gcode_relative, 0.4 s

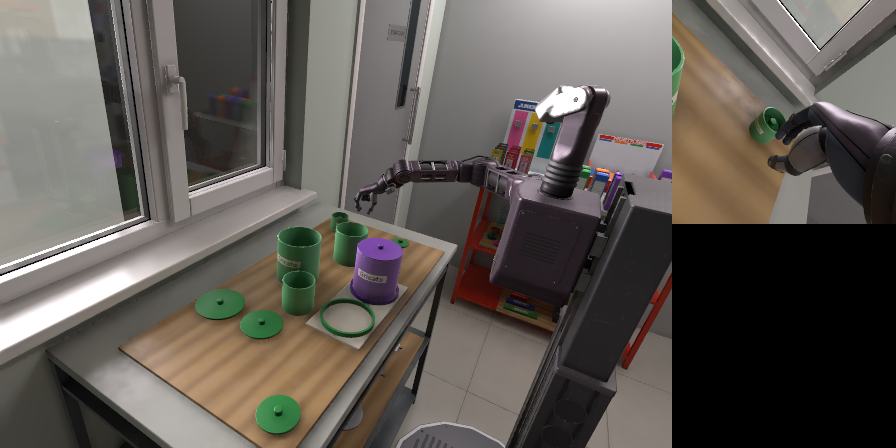R 605 -272 112, 11 -1 -99, 99 9 11, 23, tips 13 21 105, 20 57 106, 5 57 105, -9 34 53, -19 33 49. Base. Camera 66 904 667, 43 -79 -43, -85 -52 9

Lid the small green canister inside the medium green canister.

G91 G1 X-89.7 Y-18.5 Z-14.9 A0.5 B0.9 C-13.2 S22.6
M100 (ring) 0.0 0.0 2.1
